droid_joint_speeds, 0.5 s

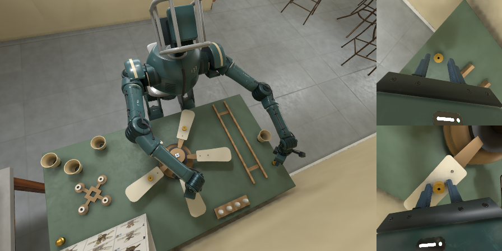R joints 103 11 -123 51 -60 76 158, 608 -129 111, 0 1 -100, -81 58 0, 37. L joints 80 39 -82 46 70 -71 -139, 660 430 61, 29 18 -94, 52 -85 0, 43. Torso joints 327. Base. Camera 653 -261 1024, -36 25 -90, 37 92 11

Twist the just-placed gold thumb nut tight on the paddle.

[-0.09, 0.03, 0.21, -0.02, -0.20, 0.10, -2.09, 0.66, 0.00, 0.00, 0.00, 0.00, 0.00, 0.00, 0.00, 0.61, 0.000, 0.000, 0.000, 0.000]
